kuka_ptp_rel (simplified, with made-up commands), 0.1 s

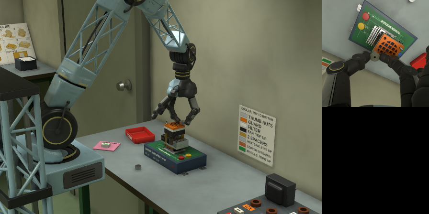R joints 15 28 29 110 -18 46 -91, 664 79 183, 0 0 -100, -42 91 0, 18, tips 0 -23 175, 30 115 164, 0 18 177, -30 116 164. Torso joints 547. Camera -611 -1433 896, 58 75 -32, 79 -61 0

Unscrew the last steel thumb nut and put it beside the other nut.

PTP_REL {A1 1.70, A2 0.57, A3 2.24, A4 -0.06, A5 -1.55, A6 0.45, A7 -8.00}
GRIP(3.3)
SET_index({index_x 0.0, index_y -2.5, index_z 0.7})
SET_ring({ring_x 0.0, ring_y -2.2, ring_z 0.5})
